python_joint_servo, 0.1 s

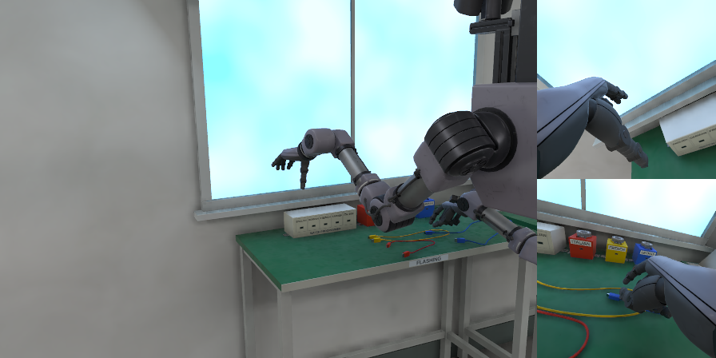R joints 0 0 112 -5 -57 37, 538 -271 29, 39 28 -88, 84 -49 22, 0, tips 24 57 117, 24 88 126, 5 36 72, -11 33 67, -26 32 63. L joints 47 -13 78 -14 -65 3, 749 172 234, 40 0 -91, -91 0 -40, 96, tips 15 12 123, 26 -105 124, 5 -106 125, -16 -106 122, -40 -102 103. Torso joints 355. Base. Camera -588 954 555, 87 -45 -21, -46 -89 -4
right.servo_j([0.005, 0.001, 1.952, -0.089, -0.992, 0.645])
right.gripper.move(0.000)
right.move_thumb(0.024, 0.057, 0.117)
right.move_index(0.024, 0.088, 0.126)
right.move_middle(0.005, 0.036, 0.072)
right.move_ring(-0.011, 0.033, 0.067)
right.move_little(-0.026, 0.032, 0.063)
left.servo_j([0.816, -0.227, 1.370, -0.243, -1.129, 0.048])
left.gripper.move(0.096)
left.move_thumb(0.015, 0.012, 0.123)
left.move_index(0.026, -0.105, 0.124)
left.move_middle(0.005, -0.106, 0.125)
left.move_ring(-0.016, -0.106, 0.122)
left.move_little(-0.040, -0.102, 0.103)
torso.move(0.355)
base.move(0.000, 0.000, 0.000)

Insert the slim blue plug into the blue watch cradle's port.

right.servo_j([-0.046, -0.049, 1.904, -0.154, -0.789, 0.623])
right.move_middle(0.005, 0.035, 0.072)
right.move_ring(-0.010, 0.033, 0.067)
right.move_little(-0.025, 0.031, 0.063)
left.servo_j([0.817, -0.228, 1.368, -0.244, -1.128, 0.049])
